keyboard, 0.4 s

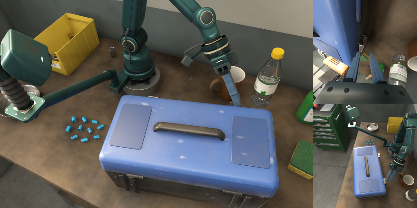R 177 533 439, 37 80 -46, 19 42 89, 26. Camera 687, -6 77 63, 100 8 0

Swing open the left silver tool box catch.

> d7 f25 w24 i1 e2 j4 x1
